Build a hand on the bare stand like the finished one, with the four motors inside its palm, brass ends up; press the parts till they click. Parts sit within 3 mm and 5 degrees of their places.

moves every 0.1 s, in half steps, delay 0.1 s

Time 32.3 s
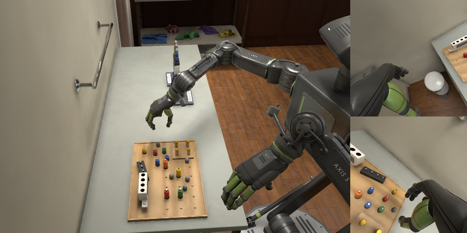C537 R488706495501600501401501489046t515516624i524577625m506577625r490540566l478539560e559654559 L548656371501600500596500527096t515512623i521394624m504394625r487393622l472396602e617645328

R478494396
R478496396500502502500e448496410
R478498396500502502500e456492408
R478498396
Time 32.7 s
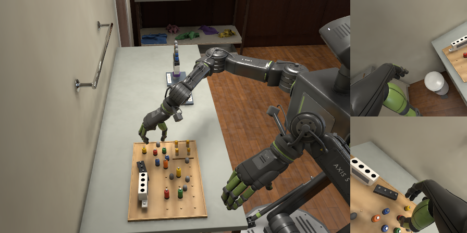C537 R482706470501600501400501491046t515516624i524577625m506577625r490540566l478539560e544653536 L548656371500600500596500527096t515512623i521394624m504394625r487393622l472396602e617645328

R478500396500502500500
R478502396500504500500
R479510400
R480514406
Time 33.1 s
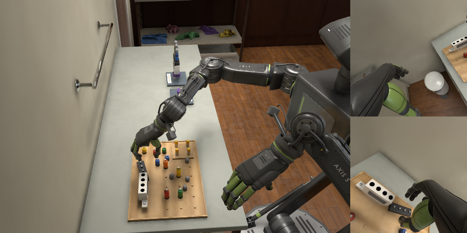C537 R477706450502600502400502493046t515516624i524577625m506577625r490540566l478539560e540654519 L548656371500600500596500527096t515512623i521394624m504394625r487393622l472396602e616645328

R483522426499502502500
R491530457e500512444
R496528484
hold
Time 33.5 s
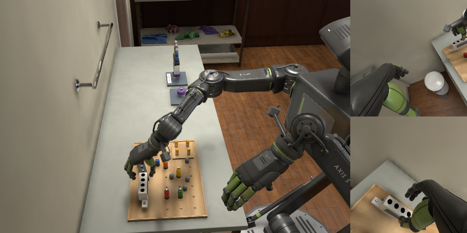C537 R474711434502600502400502494046t515516624i524577625m506577625r490540566l478539560e539657501 L548656371500600500596499527096t515512623i521394624m504394625r487393622l472396602e617645328

hold
hold
hold
hold
hold
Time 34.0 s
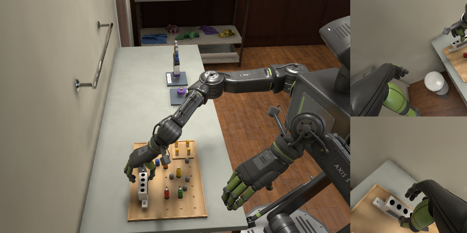C537 R474713433501600501400501494046t515516624i524577625m506577625r490540566l478539560e539657500 L548656371500600500596500527096t515512623i521394624m504394625r487393622l472396602e617645328

R501498506
R502498508
hold
hold
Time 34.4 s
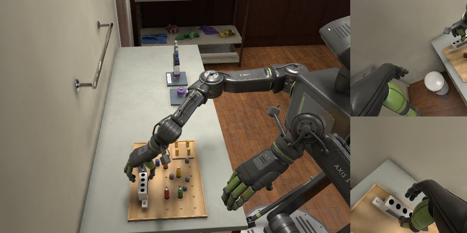C537 R474713434501600501400501494046t515516624i524577625m506577625r490540566l478539560e539657501 L548656371500600500596500527096t515512623i521394624m504394625r487393622l472396602e617645328

hold
R502510501
R502522501500500502500
R501530504
R501530504
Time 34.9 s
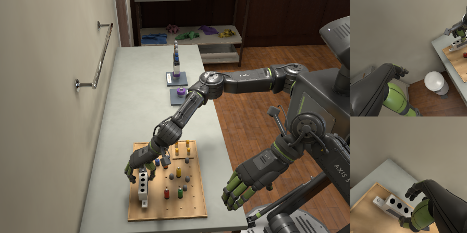C537 R474716434500600502400500494046t515516624i524577625m506577625r490540566l478539560e539660501 L548656371500600500596500527096t515512623i521394624m504394625r487393622l472396602e617645328

R501526504
R502520501
R502510501
R502506501
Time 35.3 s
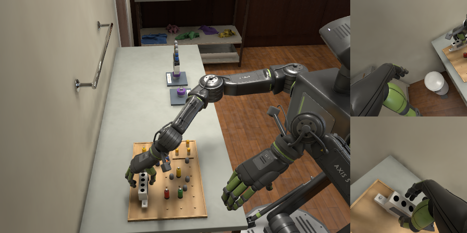C537 R474722434500600502400500494046t515516624i524577625m506577625r490540566l478539560e539662500 L548656371500600500596500527096t515512623i521394624m504394625r487393622l472396602e617645328

hold
hold
Rt500505500i500495500m500495500
hold
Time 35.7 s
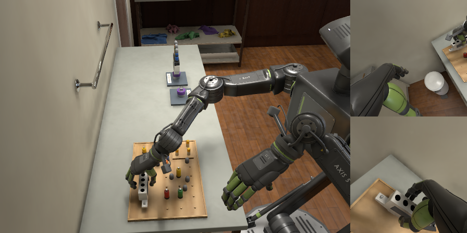C537 R474723434500600502400500494046t515516624i524577625m506577625r490540566l478539560e539663500 L548656371500600500596500527096t515512623i521394624m504394625r487393622l472396602e617645328

Rt500505500i500495500m500495500
Rt500504500i500495500m500495500
Rt500504500i500495500m500495500
Rt500504500i500495500m500495500
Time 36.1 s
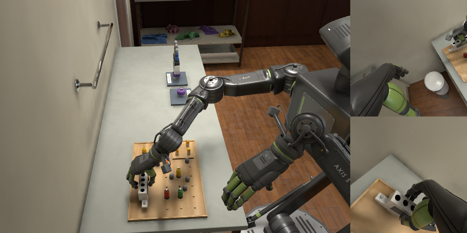C537 R474723434500600502400500494035t515522624i524572625m506571626r490540566l478539560e539663500 L548656371500600500596500527096t515512623i521394624m504394625r487393622l472396602e617645328

Rt500504500i500495500m500494500
Rt500504500i500495500m500494500
Rt500506499i500498500m500497499l501500499
Rt501519495i499492498m499492496r500500498l501500498
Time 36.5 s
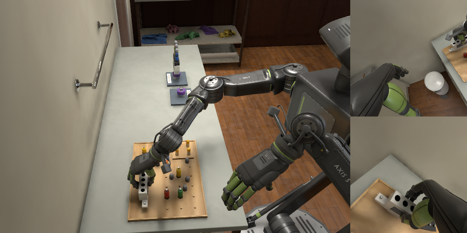C537 R474723434500600502400500494027t515524625i524567626m507566626r490540566l478539560e539663500 L548656371500600500596500527096t515512623i521394624m504394625r487393622l472396602e617645328

Rt503531488i498487495m499487493r500500497l501500497
Rt504533487i498484494m499484493
Rt504533487i497482494m499483493r500500497l501500497
Rr500500497
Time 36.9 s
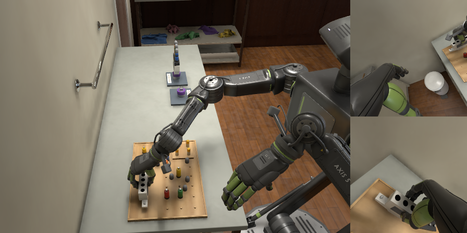C537 R474723434500600502400500494024t515527624i524566625m506566625r490540563l479539557e539663500 L548656371500600500596500527096t515512623i521394624m504394625r487393622l472396602e617645328

Rl501500498
Rr500500497l500500498
hold
R501494504t503533487r500501497l500500498
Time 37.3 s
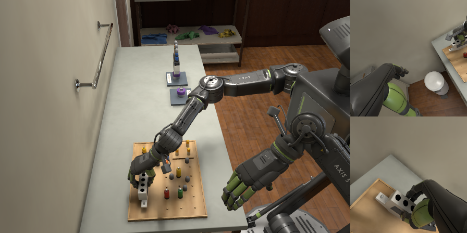C537 R474723434500600501400500494024t515527624i523566625m505566625r490540560l479539555e539663500 L548656371500600500596500527096t515512623i521394624m504394625r487393622l472396602e617645328

R501482504
R501468504r500501498l500501498
R505452513
R509440529
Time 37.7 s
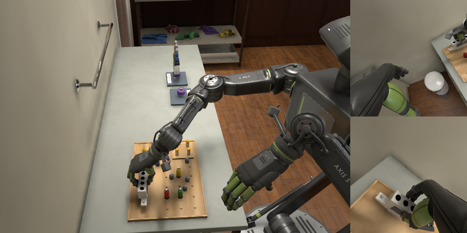C537 R474720434500600501400500494024t515527624i523566625m505566625r490541558l479539553e539661501 L548656371501600500596499527096t515512623i521394624m504394625r487393622l472396602e617645328

R514438556r500501499l500501499e499464562
R521444583e503468586
R526454601e514478604
R525462605500498500500t502533487r499501499l500501500e520484602
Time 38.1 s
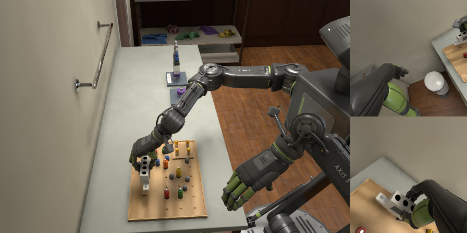C537 R476708445500600502400500494024t515527624i523566625m505566625r490542557l478541551e539655514 L548656371500600500596499527096t515512623i521394624m504394625r487393622l472396602e617644328

R527472607e528488600
R527472607e535486598
R528480609e543490596
R528478609
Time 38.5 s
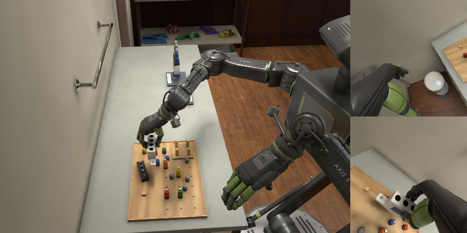C537 R482702468500600501400500494024t514527624i523566625m505566625r489542556l478542551e545652536 L548656371501600500596499527096t515512623i521394624m504394625r487393622l472396602e617645328

R527482607
R527484607
R527486607500498500500
R527486607
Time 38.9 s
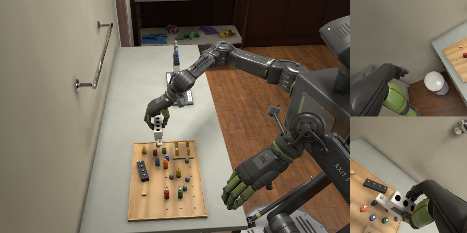C537 R487698491500600501400500493024t514527624i523566625m505566625r489542556l478542551e556651556 L548656371500600500596500527096t515512623i521394624m504394625r487393622l472396602e617645328

R527488607
R528490609
R529492606
R527492607
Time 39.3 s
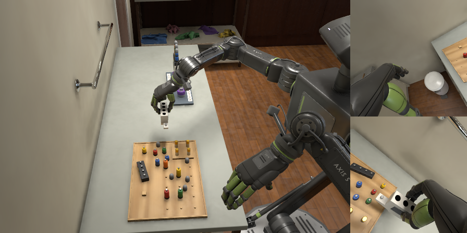C537 R492696514500600501400500493024t514527624i523566625m505566625r489542556l478542551e571653570 L548656371500600500596500527096t515512623i521394624m504394625r487393622l472396602e617645328

R527494607
R527494607502498500500
R527496607
R529496606
